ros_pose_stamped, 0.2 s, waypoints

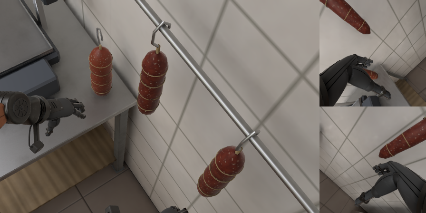R 492 62 1199, 0 0 -100, 100 0 0, 81, tips 13 -10 103, 18 89 104, 3 90 105, -11 90 102. L 431 409 1191, 0 0 -100, -100 0 0, 81, tips 13 10 103, 18 -89 104, 3 -89 105, -11 -90 102. Camera 308 -3 2136, 34 30 -89, 81 -57 11
right_pose: {position: {x: 0.4917, y: 0.0620, z: 1.1993}, orientation: {x: -0.708, y: -0.707, z: 0.001, w: 0.000}}
right_gripper: {position: 0.0806}
right_thumb: {thumb_x: 0.0125, thumb_y: -0.0103, thumb_z: 0.1033}
right_index: {index_x: 0.0178, index_y: 0.0890, index_z: 0.1043}
right_middle: {middle_x: 0.0033, middle_y: 0.0896, middle_z: 0.1053}
right_ring: {ring_x: -0.0106, ring_y: 0.0899, ring_z: 0.1022}
left_pose: {position: {x: 0.4306, y: 0.4094, z: 1.1912}, orientation: {x: 0.707, y: -0.707, z: 0.000, w: 0.000}}
left_gripper: {position: 0.0806}
left_thumb: {thumb_x: 0.0126, thumb_y: 0.0103, thumb_z: 0.1033}
left_index: {index_x: 0.0178, index_y: -0.0890, index_z: 0.1043}
left_middle: {middle_x: 0.0034, middle_y: -0.0895, middle_z: 0.1053}
left_ring: {ring_x: -0.0106, ring_y: -0.0901, ring_z: 0.1021}

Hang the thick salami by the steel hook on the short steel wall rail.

right_pose: {position: {x: 0.4911, y: 0.0616, z: 1.1932}, orientation: {x: -0.707, y: -0.707, z: 0.000, w: 0.000}}
left_pose: {position: {x: 0.4310, y: 0.4097, z: 1.1848}, orientation: {x: 0.707, y: -0.707, z: 0.000, w: 0.000}}
